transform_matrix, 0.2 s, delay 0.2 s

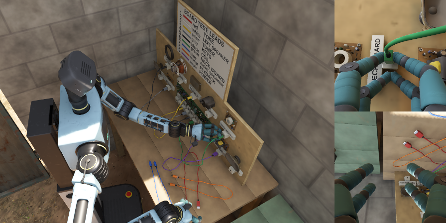R 407 -385 206, 54 20 -82, -34 94 0, 50, tips 19 -33 131, 19 33 131, -19 33 131, -19 -33 131. L 648 -44 235, 92 -38 3, 2 -3 -100, 6, tips 19 9 129, 19 -13 131, -19 -3 130, -19 6 130. Base. Camera 218 -777 1318, 15 65 -75, 97 -22 0
right matrix: -0.770 -0.343 0.538 0.407 -0.280 0.939 0.197 -0.385 -0.573 0.001 -0.820 0.206; gripper: 0.050; thumb: 0.019 -0.033 0.131; index: 0.019 0.033 0.131; middle: -0.019 0.033 0.131; ring: -0.019 -0.033 0.131
left matrix: -0.382 0.024 0.924 0.648 -0.924 -0.031 -0.381 -0.044 0.020 -0.999 0.034 0.235; gripper: 0.006; thumb: 0.019 0.009 0.129; index: 0.019 -0.013 0.131; middle: -0.019 -0.003 0.130; ring: -0.019 0.006 0.130
base: 0.000 0.000 0.000

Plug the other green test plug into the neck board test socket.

right matrix: -0.771 -0.343 0.537 0.409 -0.281 0.939 0.197 -0.385 -0.572 0.001 -0.820 0.206; thumb: 0.019 -0.033 0.132; middle: -0.019 0.034 0.131; ring: -0.019 -0.034 0.131
left matrix: -0.378 0.025 0.926 0.651 -0.926 -0.033 -0.377 -0.044 0.021 -0.999 0.035 0.234; gripper: 0.000; thumb: 0.019 -0.015 0.114; index: 0.020 0.026 0.103; middle: -0.019 0.033 0.100; ring: -0.019 -0.031 0.101
